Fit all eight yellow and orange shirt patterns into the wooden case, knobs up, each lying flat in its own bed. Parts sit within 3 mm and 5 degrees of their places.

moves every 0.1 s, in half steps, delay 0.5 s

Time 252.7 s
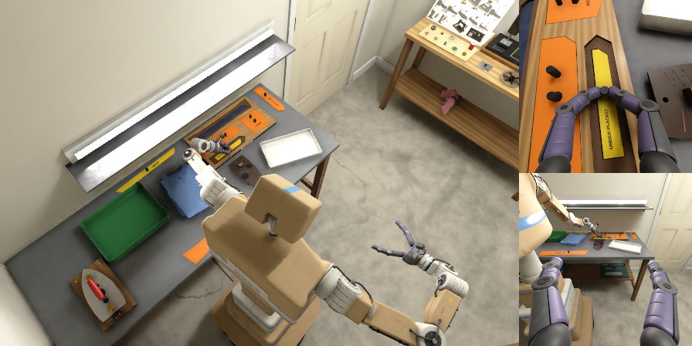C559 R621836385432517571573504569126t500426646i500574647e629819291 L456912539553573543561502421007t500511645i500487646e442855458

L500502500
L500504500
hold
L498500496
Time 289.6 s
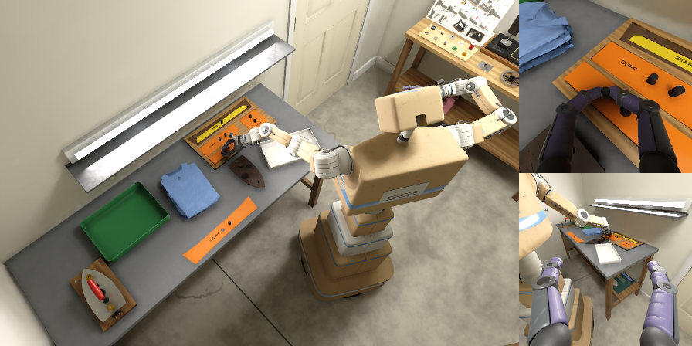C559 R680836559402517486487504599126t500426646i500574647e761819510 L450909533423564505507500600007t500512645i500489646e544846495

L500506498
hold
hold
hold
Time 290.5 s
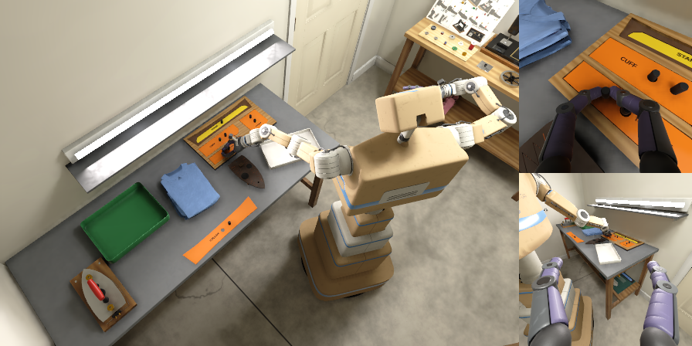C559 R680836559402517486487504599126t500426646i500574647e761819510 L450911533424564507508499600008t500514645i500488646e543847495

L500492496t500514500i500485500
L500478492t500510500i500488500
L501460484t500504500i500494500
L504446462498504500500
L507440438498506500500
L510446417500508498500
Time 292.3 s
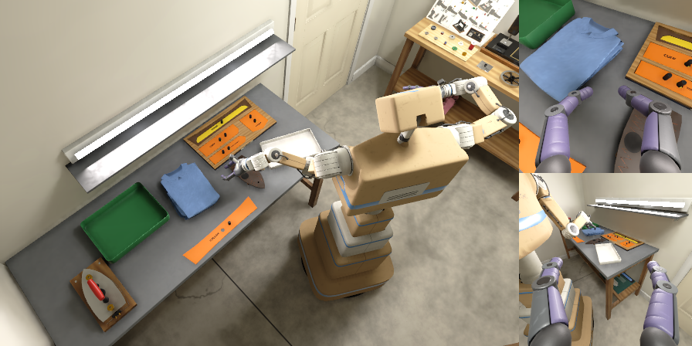C559 R680836558402517486487504599126t500426646i500574647e761819510 L457889484429567520526500596037t500527646i500473646e561866475

L511494393498512496500
L511506393500512496500
L509520397500510496500
L508544414498508498500
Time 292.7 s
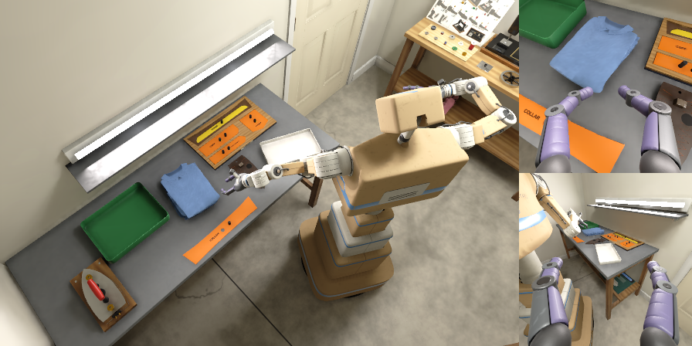C559 R680836559402517486487504599126t500426646i500574647e761819510 L459884462432569525534500594037t500527646i500473646e553859484

L505566436498506498500
L502568464
L503558484
L502532496498500498500
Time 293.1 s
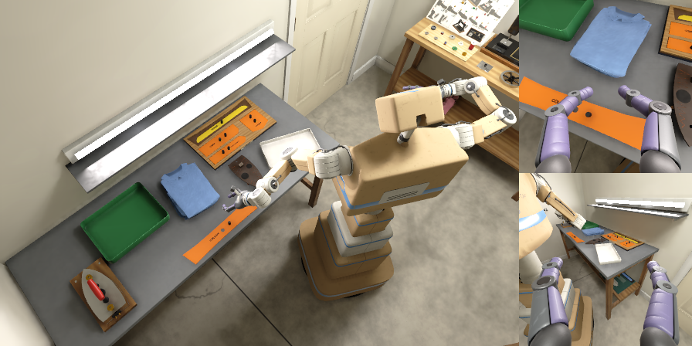C559 R680836558402517486487504599126t500426646i500574647e761819510 L462886440435570530542499591037t500527646i500473646e531853481

hold
hold
hold
L500522498t500496500i500504500
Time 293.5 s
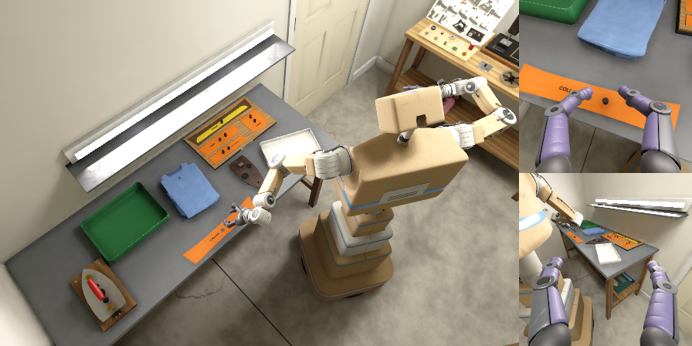C559 R680836558402517486487504599126t500426646i500574647e761819510 L463900431436570532545500590037t500527646i500473646e523852475

L500546498
L500550498i500504500
L500540498t500496500i500504500
L502530498i500504500
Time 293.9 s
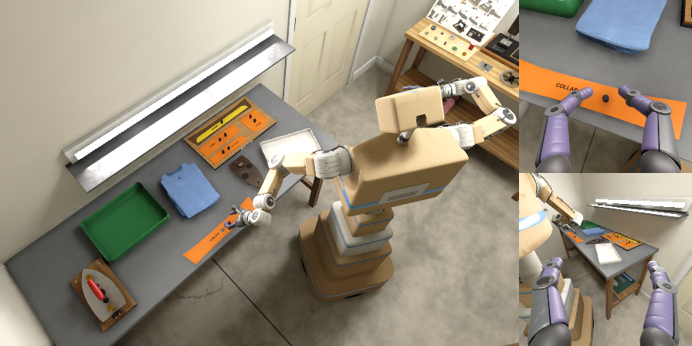C559 R680836558402517486487504599126t500426646i500574647e761819510 L463901431437571531545500590037t500527646i500473646e523852475

L502520498t500496500i500504500
Lt500496500i500504500
L500502498i500504500
Lt500496500i500504500
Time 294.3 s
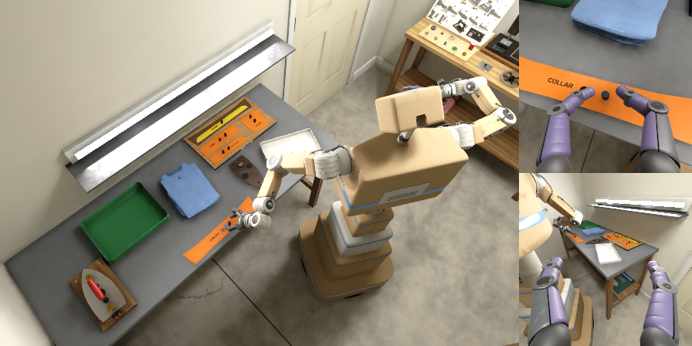C559 R680836558402517486487504599126t500426646i500574647e761819510 L463911431437571532545500590029t500523646i500477646e520850474

Lt500496500i500504500
Li500504500
Lt500496500i500504500
Lt500496500i500502500
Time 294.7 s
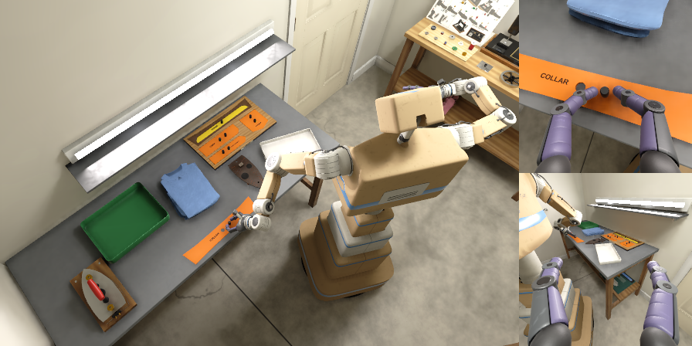C559 R680836558402517486487504599126t500426646i500574647e761819510 L463914431437571531545500590019t500518645i500482646e520850473

Lt500501501i500501500
Lt500493497i500513495
Lt500484492i500526487
L500488500500498502500t500478488i500533481
L500468500496498506500
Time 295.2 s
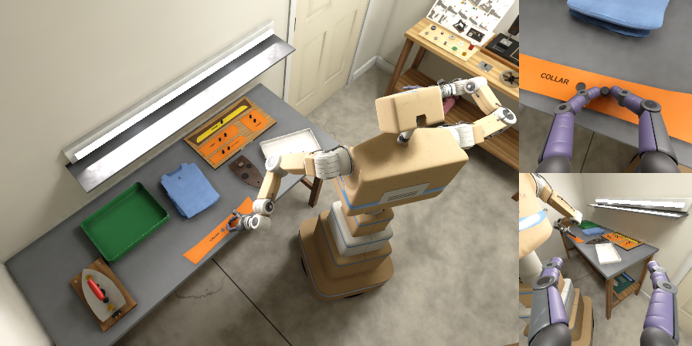C559 R680836558402517486487504599126t500426646i500574647e761819510 L463914431437571531545500590012t500514646i500485647e520850473

L492446510492496510500t500478489
L477428525493488512500t500479489i500532481
L460430544494478508500
L445444561496470504500
L433462573500466502500
L430476575500462502500
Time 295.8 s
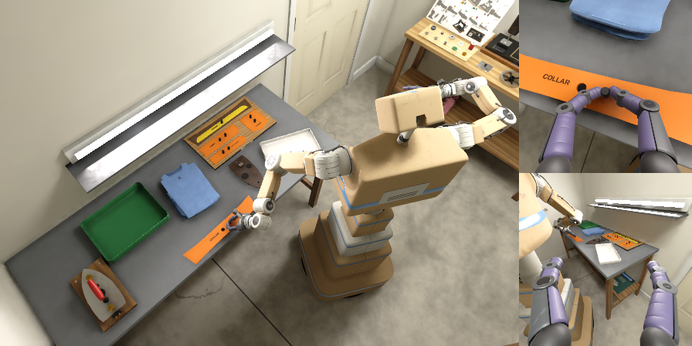C559 R680836558402517486487504599126t500426646i500574647e761819510 L463909431434570529543503590007t500512645i500488646e520847477

L430488577500462502500
L432494577500462500500
L432496575500462500500
L428498578500462500500e483452511
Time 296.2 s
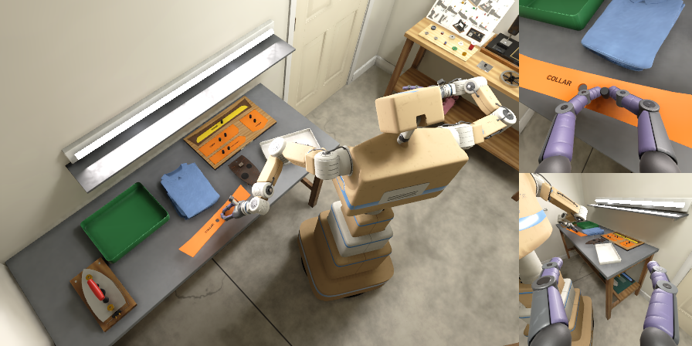C559 R680836559402517486487504599126t500426646i500574647e761819510 L453897442428567515527508596007t500512645i500488646e528840492

L433498573500464500500e470462497
L435498573500466500500e459472484
L454496552500474502500
L479494525
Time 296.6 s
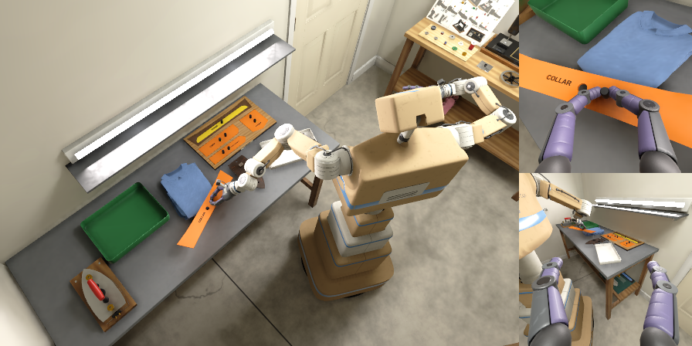C559 R680836558402517486487504599126t500426646i500574647e761819510 L438895458426567494500508600007t500512645i500488646e529828500

L496496504500498500500
hold
hold
B499501498
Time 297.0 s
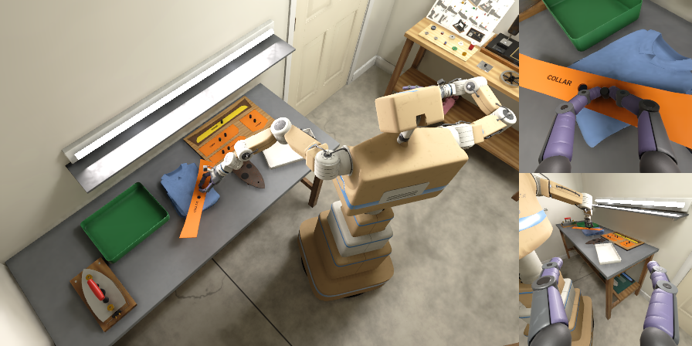C559 R680836559402517486487504599126t500426646i500574647e761819510 L424895473430567476474508596007t500512645i500488646e522822498

B497504490
B494509478
B491514465
B488519454
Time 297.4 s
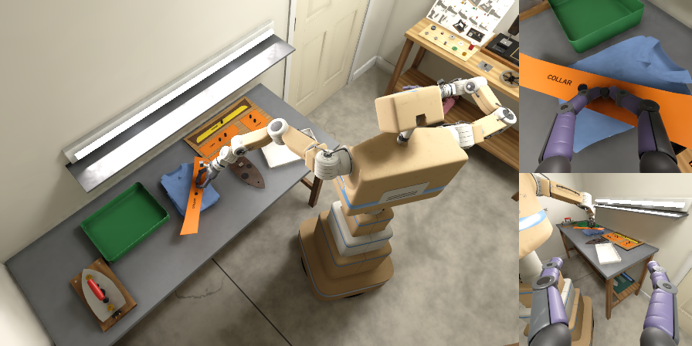C559 R680836558402517486487504599126t500426646i500574647e761819510 L423895475431567473471508595007t500512645i500488646e521822497

L498498498 B485523446
B483526438
B482529430
B481532425
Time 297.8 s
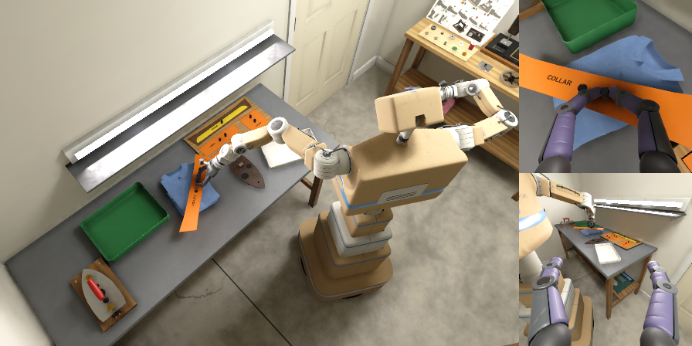C559 R683836554402517490491504600126t500426646i500574647e762819499 L422895482430567477476508597007t500512645i500488646e521822501

B480532423
B480532422
B479533420
B481531426
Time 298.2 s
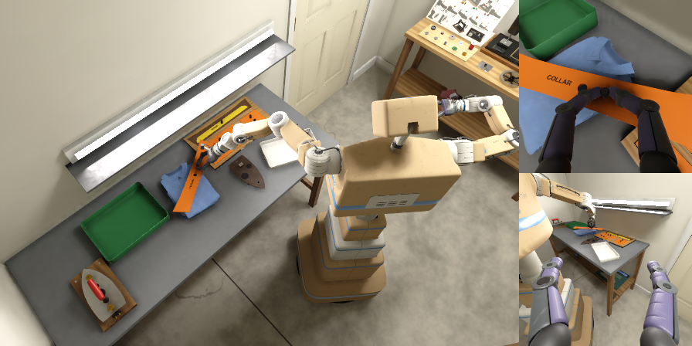C559 R691836535402517507508504600126t500426646i500574647e759819465 L421895509427567489493508599007t500512645i500488646e523822511

B481530429
B483527437
B485524443
B487520452
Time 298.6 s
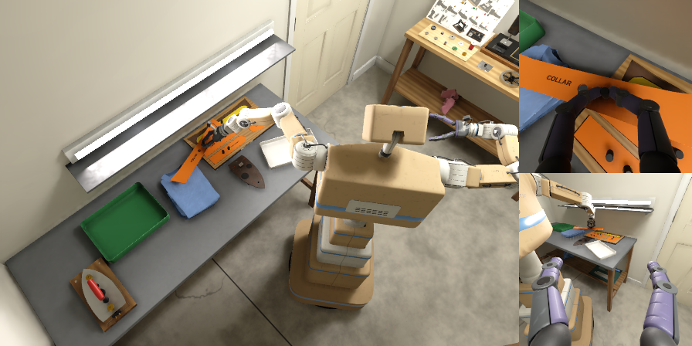C559 R696836509406517530531504595126t500426646i500574647e746819425 L428895546426567506516508598007t500511645i500488646e527822524

B490515463
B494510476
B496506487
hold
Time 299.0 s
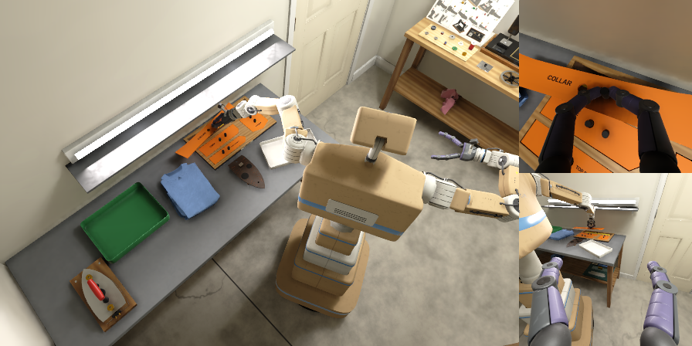C559 R695836485414517548550504587126t500426646i500574647e729819394 L440895575429567521535508593007t500511645i500488646e533822534

hold
hold
hold
hold
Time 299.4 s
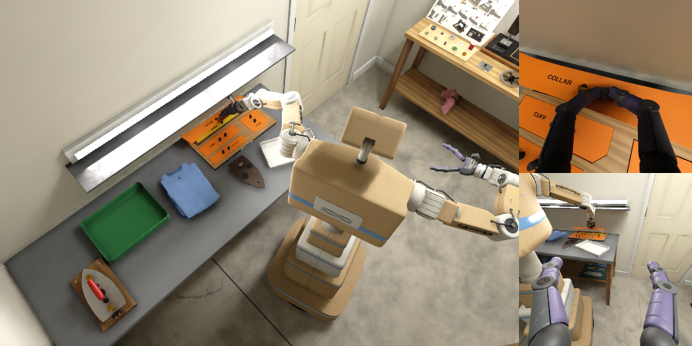C559 R693836474419517557558504581126t500426646i500574647e720819383 L448895589431567528544508589007t500511645i500488646e536822538

L510518510500498502500
L523538521
L525542523500498502500
L517532515500498502500
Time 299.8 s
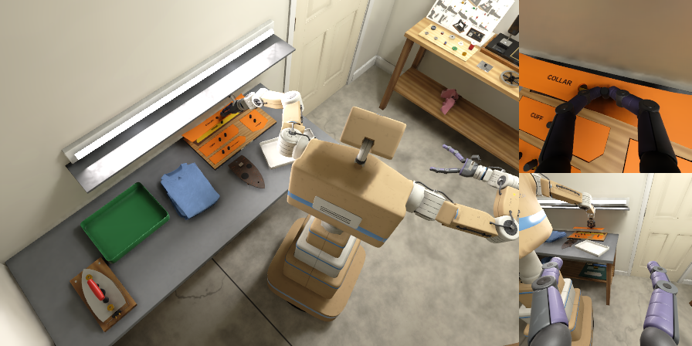C559 R694836474419517557558504581126t500426646i500574647e720819382 L449895589431567528544508589007t500511645i500488646e536822537

L508518506
hold
hold
hold
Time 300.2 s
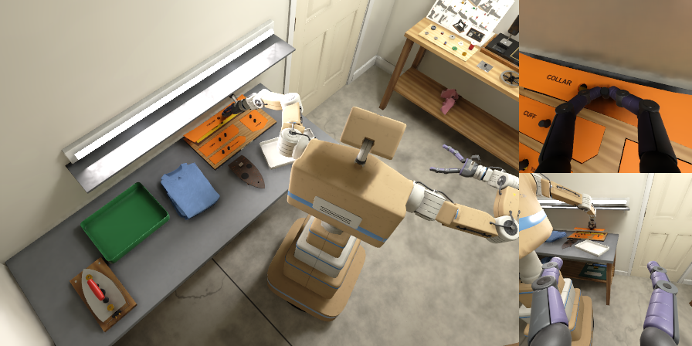C559 R693836474419517557558504581126t500426646i500574647e720819382 L452900592431567527543509590007t500511645i500488646e534826536

hold
hold
hold
L502496498
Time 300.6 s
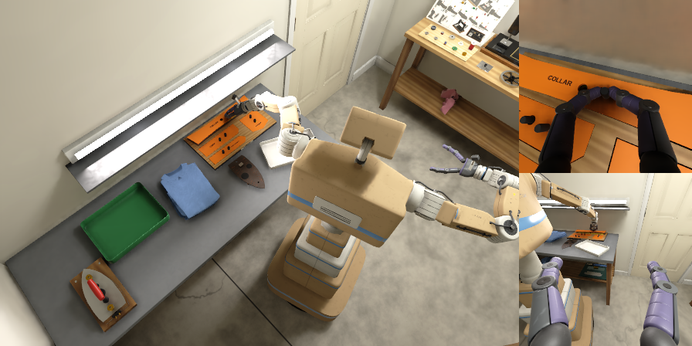C559 R693836474419517557558504581126t500426646i500574647e720819382 L453904593430566526542509590007t500511645i500488646e532828535

hold
hold
hold
L500500500
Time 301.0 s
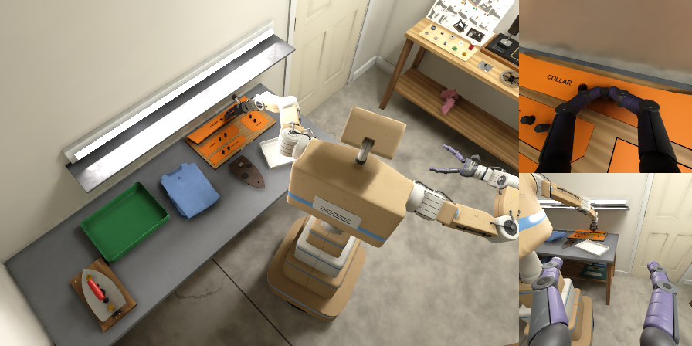C559 R693836474419517557558504581126t500426646i500574647e720819382 L453904593430566527543509590007t500511645i500488646e532828536

L500504500
L500512498
L500520498
L498520496
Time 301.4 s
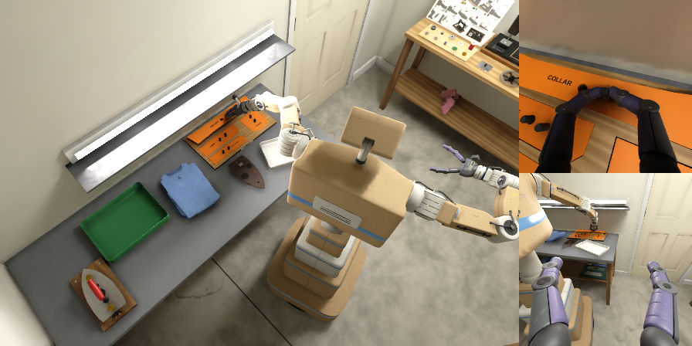C559 R693836474419517557558504581126t500426646i500574647e720819382 L453904593430566527543509590007t500511645i500488646e532828536

L498516496
L500512498
L502508498
hold
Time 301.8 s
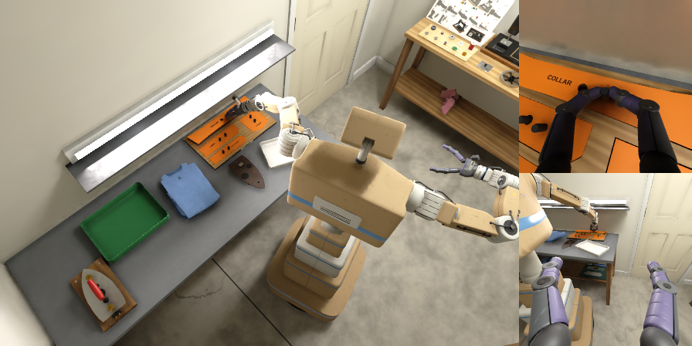C559 R693836474419517557558504581126t500426646i500574647e720819382 L454906594430566527543509590007t500511645i500488646e530830535

L500498498
hold
Lt500480490i500533480
Lt500485493i500526486
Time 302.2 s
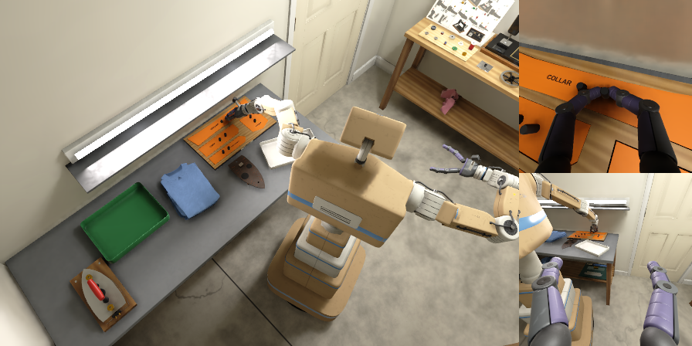C559 R693836474419517557558504581126t500426646i500574647e720819382 L453910594430566527543509590007t500511645i500488646e528833534

L500498498t500495498i500509496
L500500498t500501500i500499500
Lt500503500i500497500
L498498496t500505500i500496500
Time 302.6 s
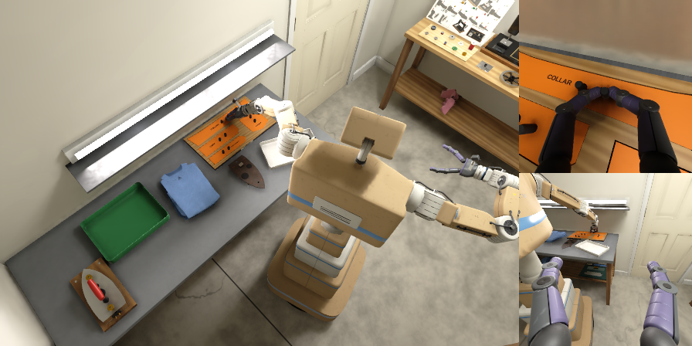C559 R694836474419517557558504581126t500426646i500574647e720819382 L454911594430566527543509590008t500512645i500487646e527833533

L498496496t500519501i500483500
L500490498t500526501i500477500
L500470496t500520501i500481500
L498450490502502504500t500509500
L493450474505502514500
L490458460509500520500
L500450450509496516500
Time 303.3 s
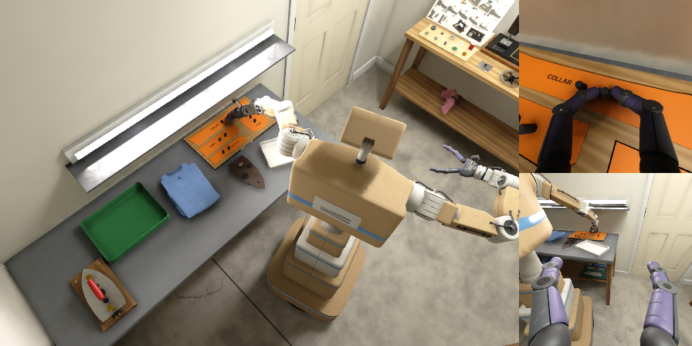C559 R693836474419517557558504581126t500426646i500574647e720819383 L453911594430566527543509590030t500524646i500477647e528833534

L512434449504494508500
L524424457498494498500e560440505
L530424466494494490500e545422512
L535438476491500484500
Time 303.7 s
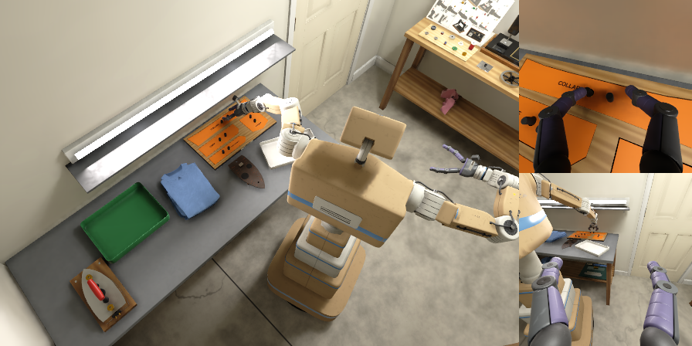C559 R694836474419517557558504581126t500426646i500574647e720819382 L452902590426561529543509590059t500538646i500463647e539831534

L535458484491506484500
L522478493495504488500
hold
L498498500
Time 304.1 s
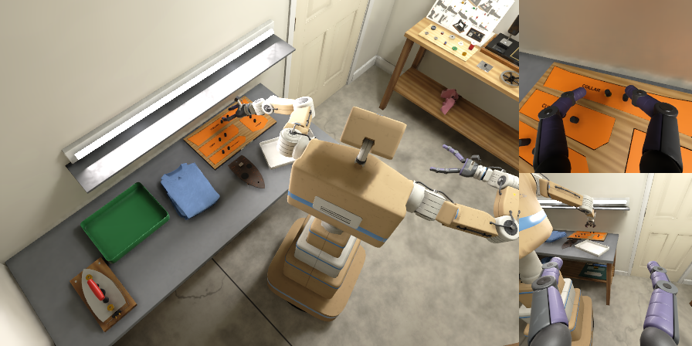C559 R694836474419517557558504581126t500426646i500574647e720819383 L456888581424558528540509591059t500538646i500462647e553820534

hold
hold
hold
hold
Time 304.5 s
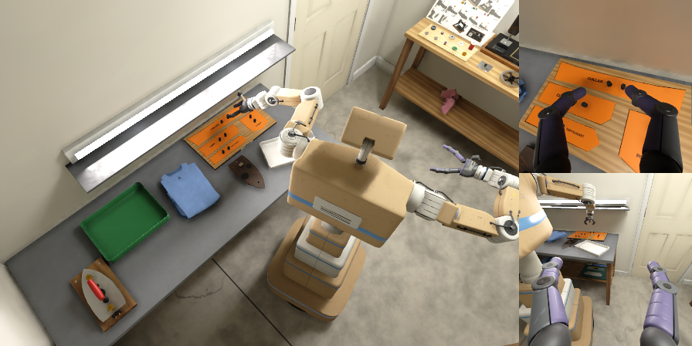C559 R694836473419517557558504581126t500426646i500574647e720819382 L462881578430566527543508590059t500538646i500462647e556811535

L496500498
hold
hold
hold
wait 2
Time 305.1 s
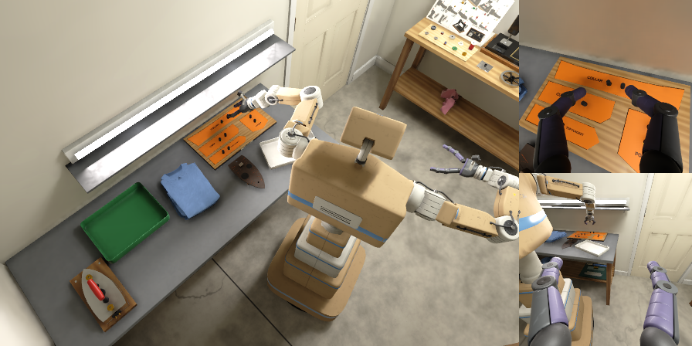C559 R694836474419517557558504581126t500426646i500574647e720819382 L462881578430566527543509590059t500538646i500462647e556811535

hold
hold
hold
hold
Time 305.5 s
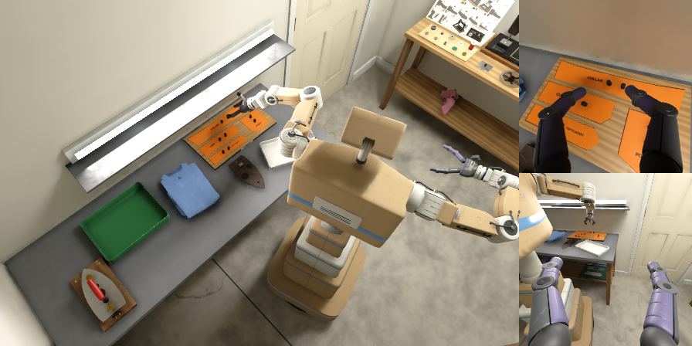C559 R694836474419517557558504581126t500426646i500574647e720819382 L462881578430566527543509590059t500538646i500462647e556811535

hold
hold
hold
hold
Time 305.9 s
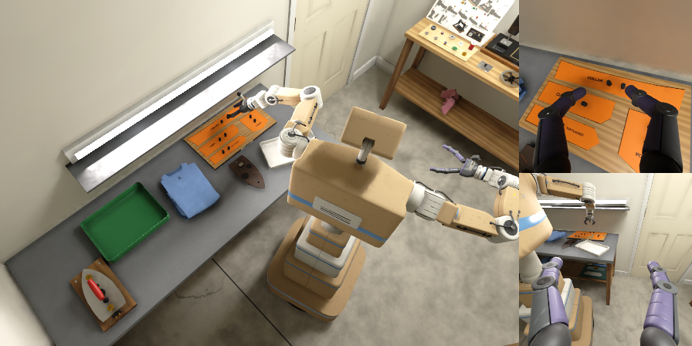C559 R694836474419517557558504581126t500426646i500574647e720819382 L462881578430566527543509590059t500538646i500462647e556811535

done
